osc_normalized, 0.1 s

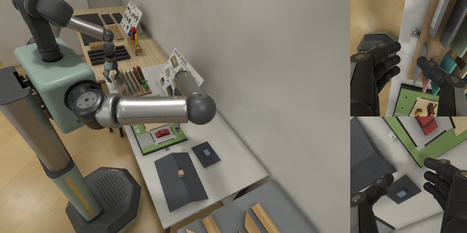R 463 -260 161, 0 0 -100, 75 66 0, 49, tips 0 -34 145, 23 32 146, 0 33 147, -23 33 147. L 429 400 93, -8 1 -100, 99 -13 -8, 26, tips 0 23 145, 23 -21 147, 0 -21 147, -23 -21 147. Base. Camera -64 -738 995, 49 47 -73, 74 -67 7

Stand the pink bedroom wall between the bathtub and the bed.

[-0.001, -0.004, -0.001, 0.000, 0.000, 0.000, 0.22, 0.000, 0.000, 0.000, 0.000, 0.000, 0.000, 0.000, 0.000, 0.000, 0.000, 0.000, 0.000, -0.001, -0.004, 0.002, 0.000, 0.000, 0.000, 0.58, 0.000, 0.000, 0.000, 0.000, 0.000, 0.000, 0.000, 0.000, 0.000, 0.000, 0.000, 0.000, -0.010, -0.045, -0.067]
